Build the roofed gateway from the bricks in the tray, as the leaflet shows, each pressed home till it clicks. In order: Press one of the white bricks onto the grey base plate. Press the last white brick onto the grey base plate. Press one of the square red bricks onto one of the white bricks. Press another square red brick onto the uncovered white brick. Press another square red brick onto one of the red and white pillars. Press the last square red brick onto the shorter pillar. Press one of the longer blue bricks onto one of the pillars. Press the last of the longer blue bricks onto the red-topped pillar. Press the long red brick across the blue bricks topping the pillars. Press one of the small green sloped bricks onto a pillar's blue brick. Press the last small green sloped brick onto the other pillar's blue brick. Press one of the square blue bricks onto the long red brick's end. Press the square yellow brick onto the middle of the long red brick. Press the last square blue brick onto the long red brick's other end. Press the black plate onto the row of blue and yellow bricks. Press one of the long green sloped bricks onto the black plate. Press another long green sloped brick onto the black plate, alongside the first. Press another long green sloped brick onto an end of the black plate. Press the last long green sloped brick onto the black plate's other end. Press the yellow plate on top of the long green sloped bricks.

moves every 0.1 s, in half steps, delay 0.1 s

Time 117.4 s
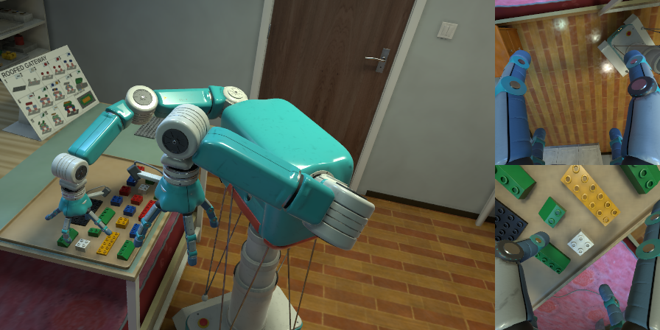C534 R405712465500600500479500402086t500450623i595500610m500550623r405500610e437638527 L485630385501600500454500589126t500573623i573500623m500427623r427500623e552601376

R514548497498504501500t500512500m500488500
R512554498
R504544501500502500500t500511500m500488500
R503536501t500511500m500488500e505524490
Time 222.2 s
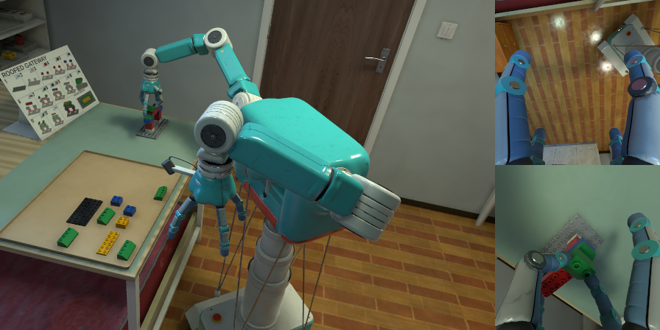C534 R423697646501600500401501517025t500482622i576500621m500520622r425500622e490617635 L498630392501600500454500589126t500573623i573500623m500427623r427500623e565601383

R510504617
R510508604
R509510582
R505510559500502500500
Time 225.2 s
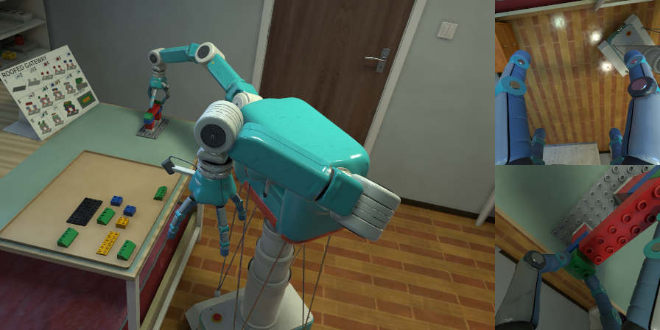C534 R425706676500600500402500517025t500482622i601500604m500520622r401500606e483632637 L498630392501600500454500589126t500573623i573500623m500427623r427500623e565601383

R501502496
R499502498
R500502500
R500502500
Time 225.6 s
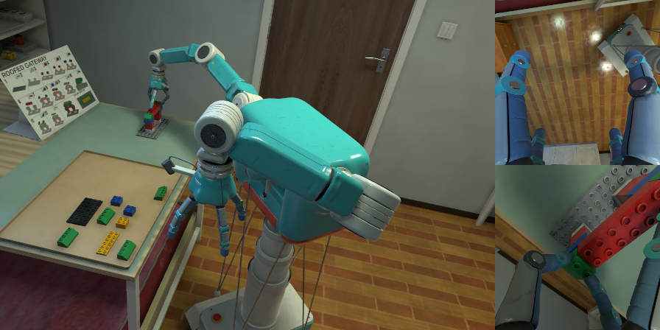C534 R425707675500600499401500517025t500482622i601500604m500520622r401500606e483632637 L498630392501600500454500589126t500573623i573500623m500427623r427500623e565601383

R502504499
R502510499
R502514499
R503520501
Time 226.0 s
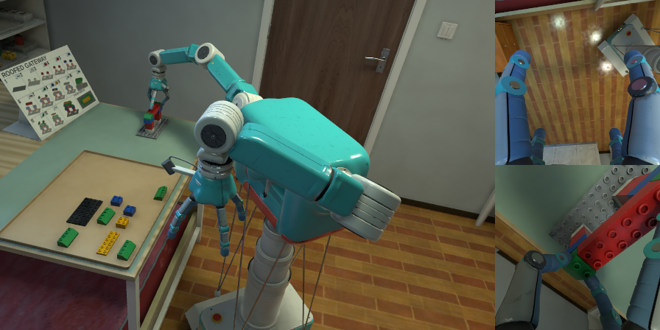C534 R425708675500600499401500517025t500482622i601500604m500520622r401500606e482633637 L498630392501600500454500589126t500573623i573500623m500427623r427500623e565601383

R503524501
R501520502
R502518499
hold
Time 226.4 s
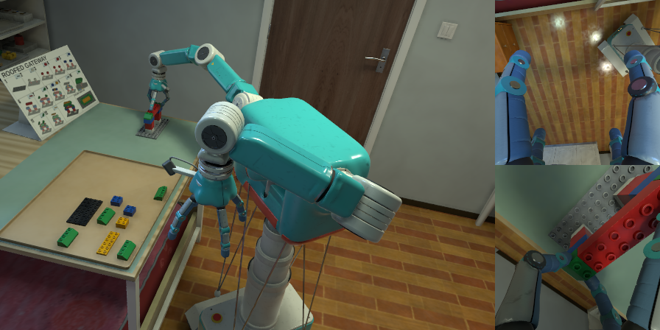C534 R425709675499600499401499517025t500482622i601500604m500520622r401500606e482634637 L499630392501600500454500589126t500573623i573500623m500427623r427500623e565601383

hold
R502514499t500517491m500474486r499500499
R502508499t500506498m500490497
R500504500t500499500m500501500r500500501
R500498500t500498500m500501500
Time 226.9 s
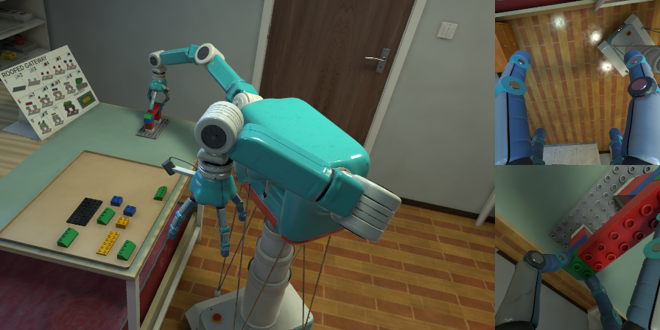C534 R425708675499600499401500517026t500481622i601500604m500521623r401500606e482633637 L498630392501600500454500589126t500573623i573500623m500427623r427500623e565601383

R502480499t500497500m500503500
R502458495t500496500m500503500
R503444472t500486500i498500502m500512500r500500501
R503446442t500479500i497500503m500520500
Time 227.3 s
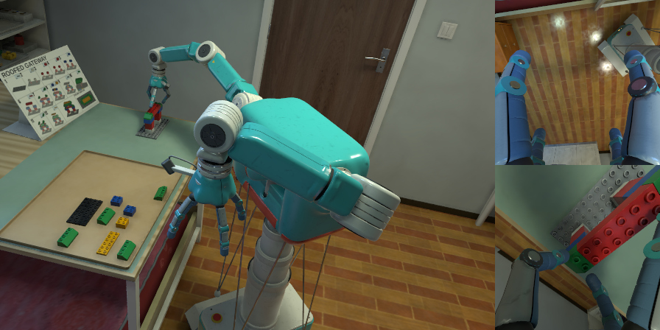C534 R425703674500600499401500517034t500477623i601500604m500525623r402500607e483631637 L498630392501600500454500589126t500573623i573500623m500427623r427500623e565601383

R502464406i497500503r501500501
R503484379t500490500m500511500r501500501
R505496367r501500501
R507500365e520474497
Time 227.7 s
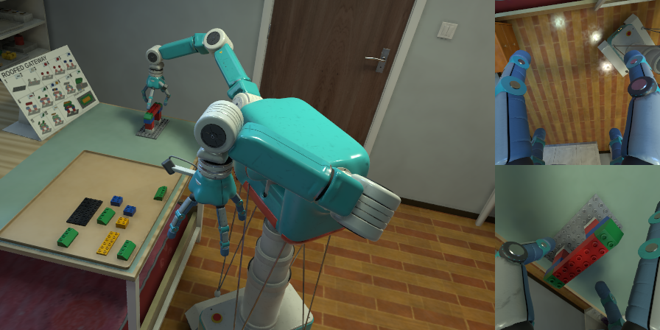C534 R425697652500600500401500517071t500458623i596500608m500542623r403500608e490617635 L498630392501600500454500589126t500573623i573500623m500427623r427500623e565601383

R507502365e510488499
R505504365t500499500
R505508365
R505510365
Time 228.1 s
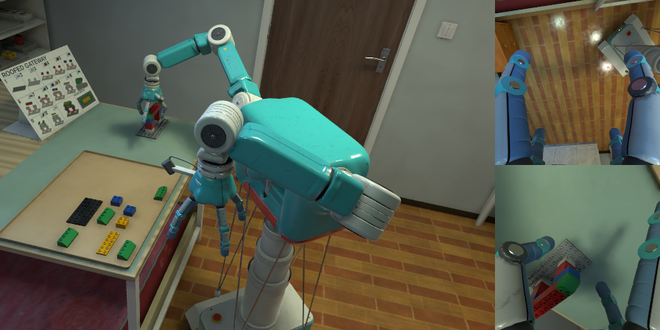C534 R427698623500600500401500516073t500457623i596500609m500543623r403500608e492613634 L498630392501600500454500589126t500573623i573500623m500427623r427500623e565601383

R505510367
R505510367
R505510365
R505512367
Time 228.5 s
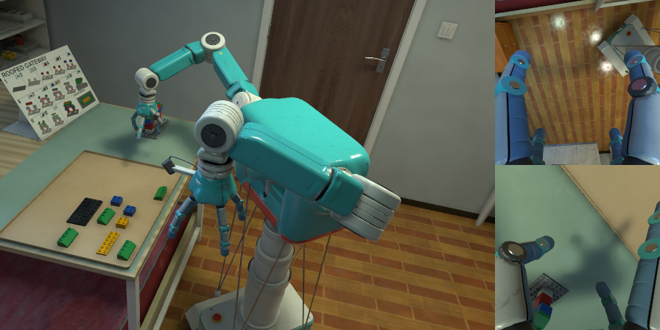C534 R428700594500600500401500516073t500456623i596500609m500543623r403500608e485622634 L498630392501600500454500589126t500573623i573500623m500427623r427500623e565601383

R505510367500500500500
R505510367e419590454
R505510365
R505510365
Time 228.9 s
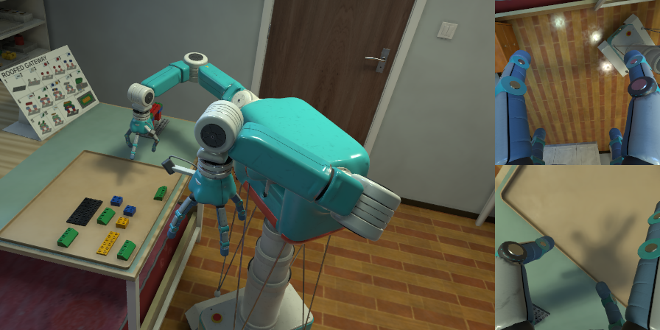C534 R429703565500600500401500516073t500456623i596500609m500543623r403500608e469641629 L498630392501600500454500589126t500573623i573500623m500427623r427500623e565601383

R505512367
R505510367
R506512369
R507514371
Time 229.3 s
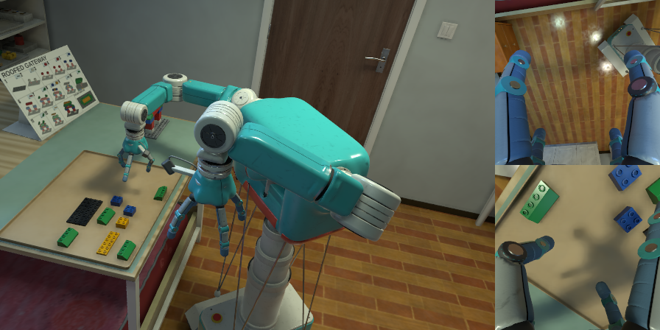C534 R429706536500600500401500517073t500456623i596500609m500543623r403500608e453656609 L498630392501600500454500589126t500573623i573500623m500427623r427500623e566601383

R507520385
R504524401
R503522427
R504518450
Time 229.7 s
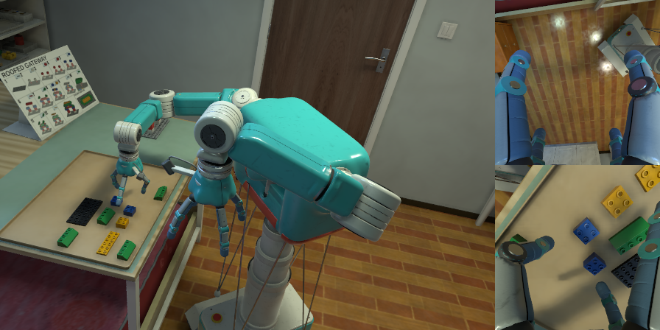C534 R430711513501600500401501517073t500456623i596500609m500543623r403500608e446664586 L498630392501600500454500589126t500573623i573500623m500427623r427500623e566601383

R502508476
R504502492
hold
hold
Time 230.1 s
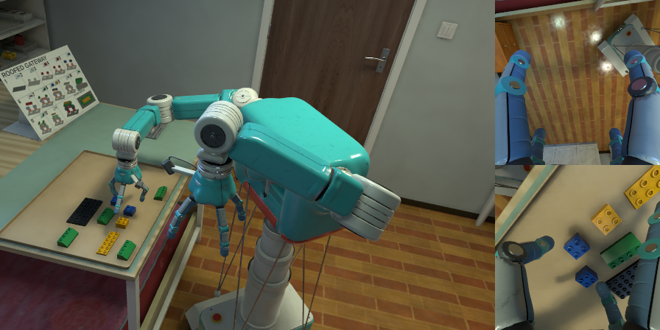C534 R431713508500600500401500517073t500456623i596500609m500543623r403500608e445666579 L498630392501600500454500589126t500573623i573500623m500427623r427500623e565601383

R501530504501504502500t500504500i500500499m500496500
R503560503503510501500t500512500m500488500e506524500
R504564501t500512500m500488500
R502548499t500512500i502500498m500488500
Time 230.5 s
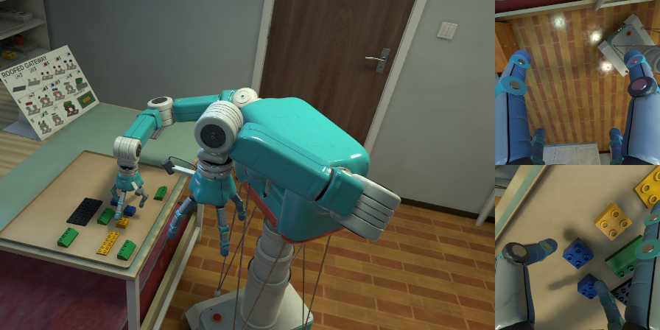C534 R431721508500600501402500521060t500463623i594500611m500537623r403500608e446669579 L498630392501600500454500589126t500573623i573500623m500427623r427500623e565601383

R501530502t500512500m500488500
R501514502t500511500m500488500
Rt500512500m500488500
Rt500503499m500495498r501500501
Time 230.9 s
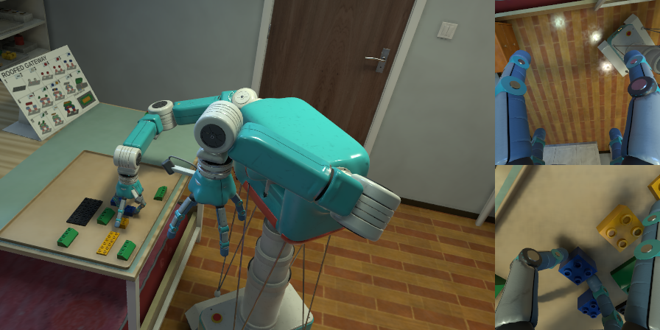C534 R431728508500600501402500521032t500478623i593500611m500524623r403500608e447672579 L498630392501600500454500589126t500573623i573500623m500427623r427500623e565601383

Rt500510495i501500499m500484492r504500503
Rt500519489i498500501m500472483r505500504
R503492501t500523486i496500503m500468479r505500504
R503470501i495500503m500470481r505500504
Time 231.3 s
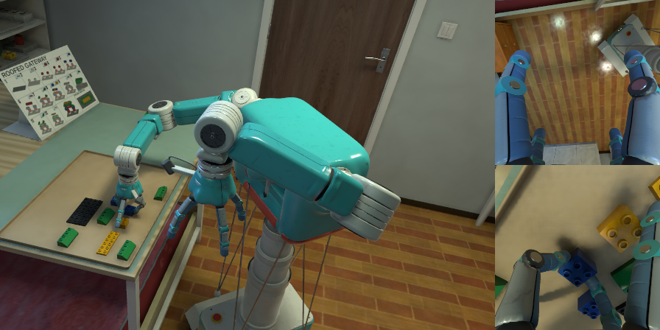C534 R431728508500600501402500521026t500480622i591500613m500520622r407500611e447672579 L498630392501600500454500589126t500573623i573500623m500427623r427500623e565601383

R500444506i497500502m500470481r505500504
R497432535t500522487i499500501r506500504
R495432572r506500504
R494446608i501500499r506500504
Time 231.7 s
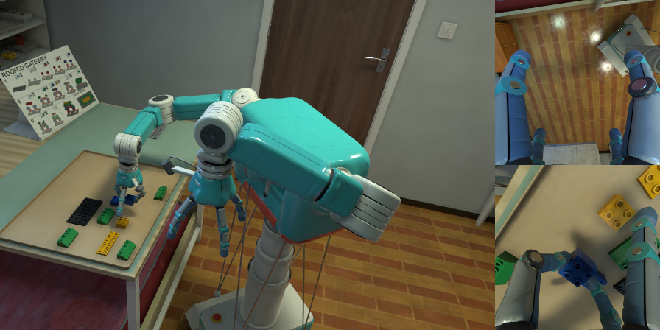C534 R430716513499600500402499521025t500481622i584500618m500520622r413500616e446668582 L498630392501600500454500589126t500573623i573500623m500427623r427500623e565601383

R493458627r506500503
R491466636499500498500r506500503
R491468634499498498500i497500501r506500503
R491468636i496500502r505500503e561436606
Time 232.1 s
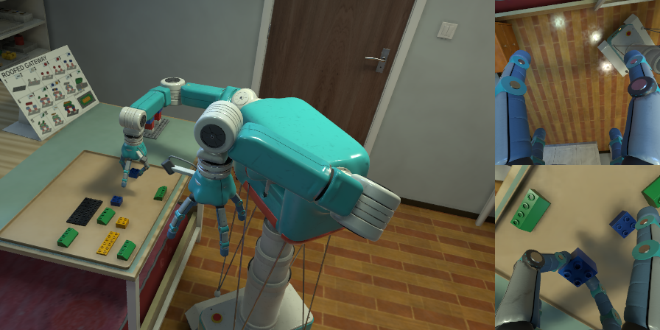C534 R429708540500600500402500521025t500481622i584500618m500520622r420500620e452659606 L498630392501600500454500589126t500573623i573500623m500427623r427500623e565601383

R491466636i495500503r504500502e568422595
R491466634i495500503
R491468634499500498500
R491468636
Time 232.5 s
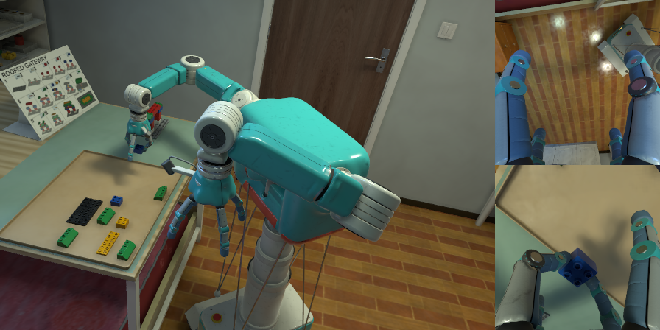C534 R426701569500600500402500520025t500481622i579500621m500520622r425500622e467643626 L498630392501600500454500589126t500573623i573500623m500427623r427500623e565601383

R492468638502498499500
R491468636502498499500
R491470636
R492478638
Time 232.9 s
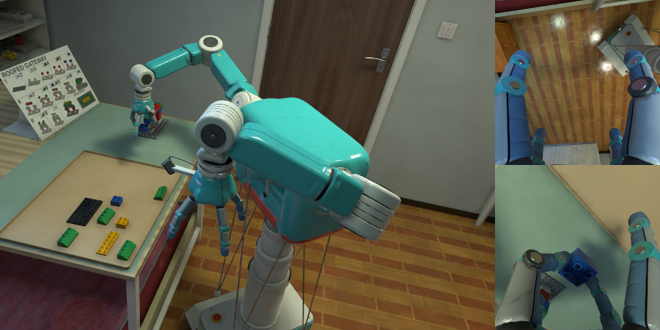C534 R424695599501600500402501519025t500481622i577500622m500520622r425500622e483625634 L498630392501600500454500589126t500573623i573500623m500427623r427500623e565601383

R491484640
R490490639500498500500
R491494636
R493504627501498497500
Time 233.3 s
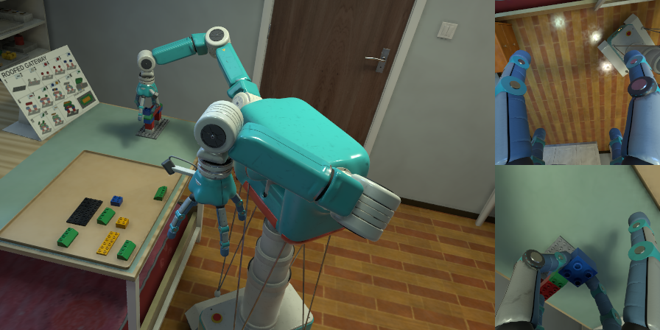C534 R422693628501600500402501519025t500481622i577500622m500520622r425500622e490616634 L498630392501600500454500589126t500573623i573500623m500427623r427500623e565601383

R495512609
R496518582502498499500
R497518558
R500524532
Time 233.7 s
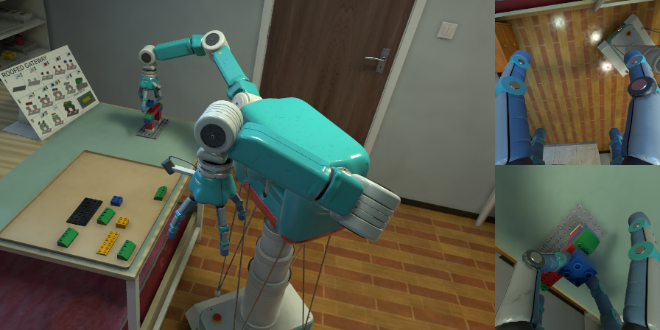C534 R421696649502600500402502517025t500481622i577500622m500520622r425500622e488620635 L498630392501600500454500589126t500573623i573500623m500427623r427500623e565601383

R501526510
R500518500
R499508498
hold
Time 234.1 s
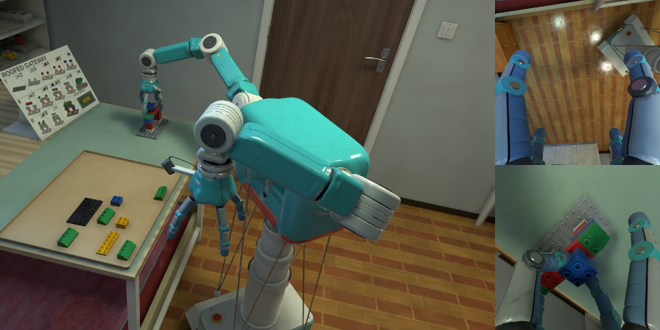C534 R420701652502600500402502517025t500481622i577500622m500520622r425500622e486623635 L498630392501600500454500589126t500573623i573500623m500427623r427500623e565601383

R502500499
hold
hold
R503502501498500501500
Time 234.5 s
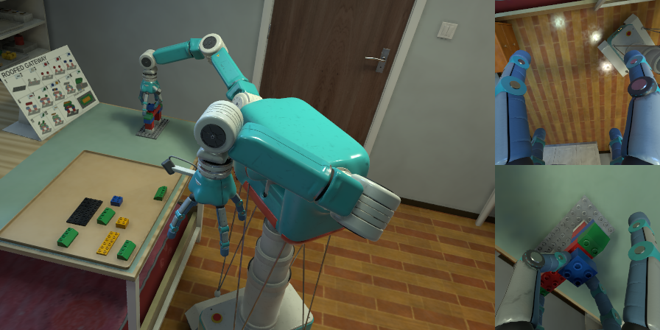C534 R420701652502600500402502517025t500481622i577500622m500520622r425500622e486623635 L498630392501600500454500589126t500573623i573500623m500427623r427500623e565601383

R505504502
R504504501498500501500
R503502501
R501504502
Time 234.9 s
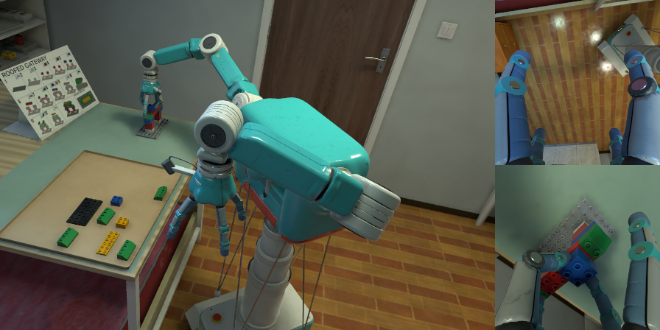C534 R421702652502600499402502517025t500481622i577500622m500520622r425500622e486623636 L498630392501600500454500589126t500573623i573500623m500427623r427500623e565601383

R500506500
R502508499
R502512499
R503518501
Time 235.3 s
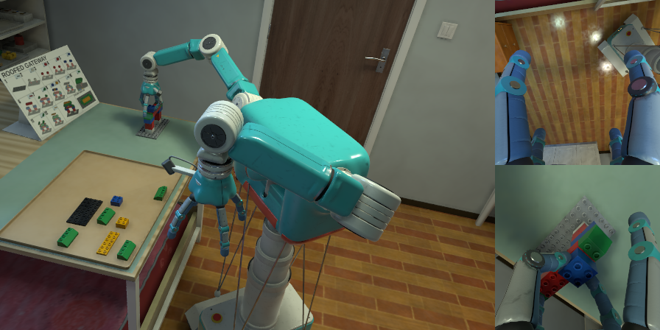C534 R421703652501600499402501517025t500481622i577500622m500520622r425500622e486624636 L498630392501600500454500589126t500573623i573500623m500427623r427500623e565601383

R503524501
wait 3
R502512499t500517491m500476487
R502508499t500506498m500491497
R502502499t500499500m500500501
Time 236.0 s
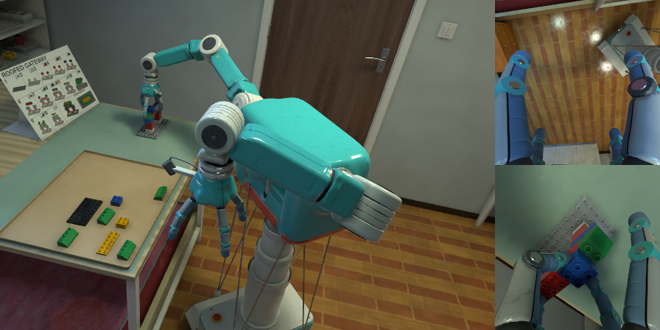C534 R421704652501600499402501518025t500481621i577500622m500520622r425500622e486624636 L499630392501600500454500589126t500573623i573500623m500427623r427500623e565601383

R502496499t500498500m500501500
R500480500t500497500m500502500
R501460497t500496500m500503499
R502444476t500486500i509500495m500513500r490500495
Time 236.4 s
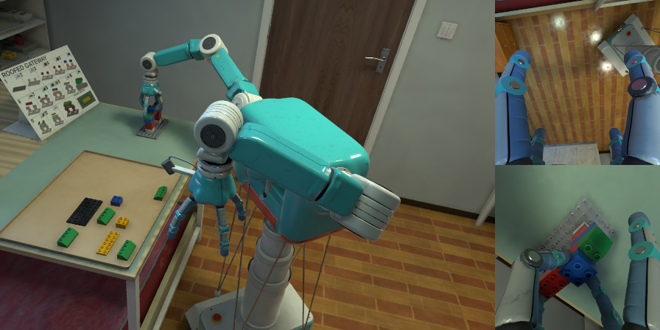C534 R421703652502600499402502517031t500478622i577500622m500522622r425500622e486623636 L498630392501600500454500589126t500573623i573500623m500427623r427500623e565601383

R503442448t500479501i511500493m500520501r488500494
R504460414t500483501i511500493m500518501r488500493
R506480386i509500494r489500493
R507494373500498500500i509500493r491500493
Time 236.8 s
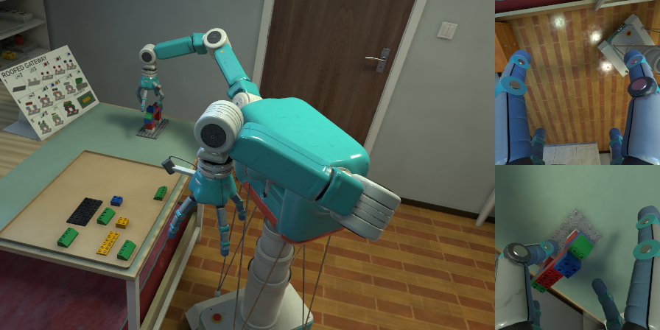C534 R421693641501600499402501517065t500460623i586500616m500538623r414500617e489617634 L498630392501600500454500589126t500573623i573500623m500427623r427500623e565601383

R507498371i507500494r492500494
R507504371t500499500
R507506371498500501500
R507510371r499500499
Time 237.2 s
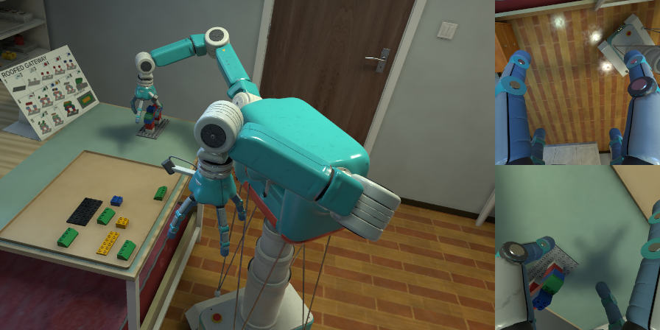C534 R423692613501600500401501516073t500457623i595500610m500543623r405500610e488617634 L498630392501600500454500589126t500573623i573500623m500427623r427500623e565601383

R507514373
R507516371
R507516371e430582473
R507516373
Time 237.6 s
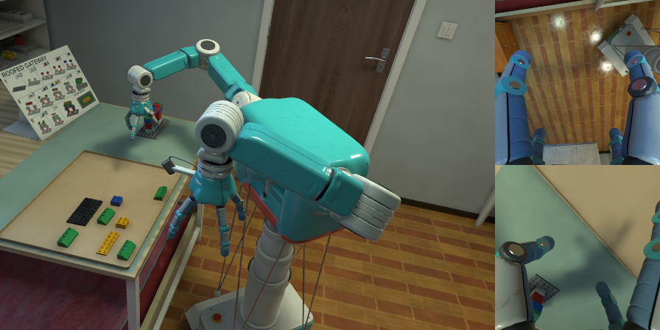C534 R424696586501600500401501516073t500457623i596500609m500543623r404500609e478631633 L498630392501600500454500589126t500573623i573500623m500427623r427500623e565601383

R507516371501498502500
R507518373
R507518373
R507516373
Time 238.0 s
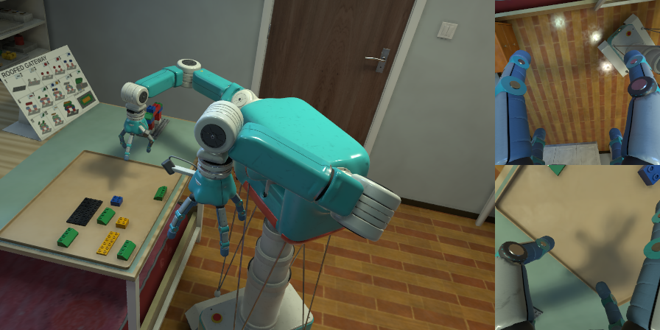C534 R426700558500600500401500516073t500457623i596500609m500543623r404500609e461648621 L498630392501600500454500589126t500573623i573500623m500427623r427500623e565601383

R507516373
R508516375
R509518372
R507518373
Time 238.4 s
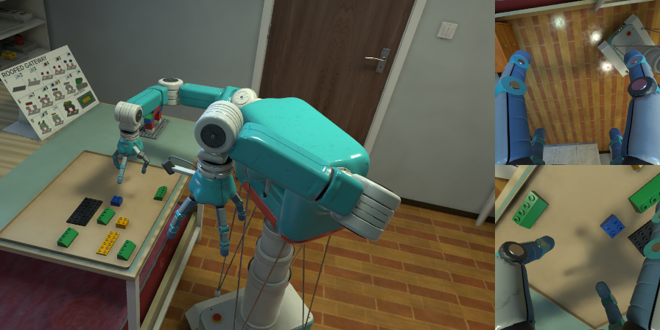C534 R427704530501600500401501516073t500457623i596500609m500543623r404500609e449659599 L498630392501600500454500589126t500573623i573500623m500427623r427500623e565601383

R509520377
R507522392499498503500
R506524407e497508417
R504524431
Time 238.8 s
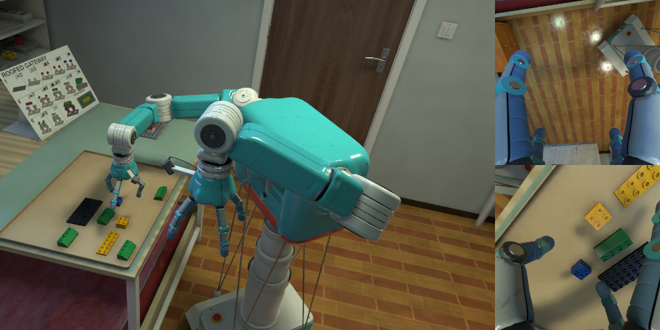C534 R428709504501600500401501515073t500457623i596500609m500543623r404500609e444664575 L498630392501600500454500589126t500573623i573500623m500427623r427500623e565601383

R503518453
R502510476
hold
hold
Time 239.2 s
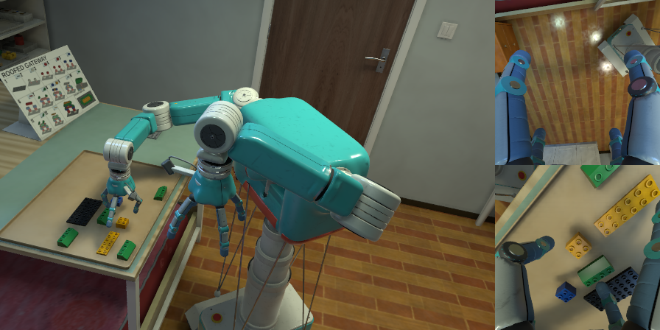C534 R429713493500600500401500515073t500457623i596500609m500543623r404500609e445666564 L498630392501600500454500589126t500573623i573500623m500427623r427500623e565601383

hold
R501530502t500508500m500492500
R501560502t500512500m500488500
R501562502t500512500m500488500
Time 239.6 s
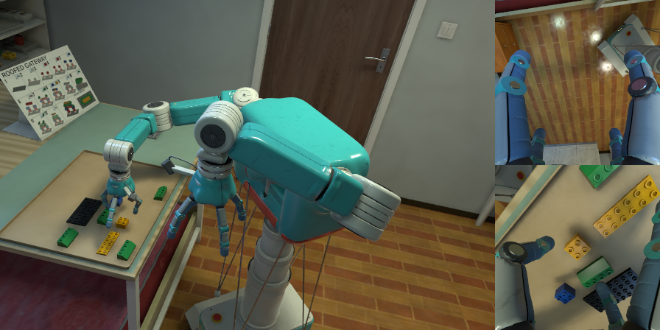C534 R429715493500600499401500515071t500458623i596500609m500542623r404500609e445667564 L498630392501600500454500589126t500573623i573500623m500427623r427500623e565601383

R500546500t500512500m500488500
R503528501t500512500m500488500
R503514501t500512500m500488500
R501504502t500510500m500488500
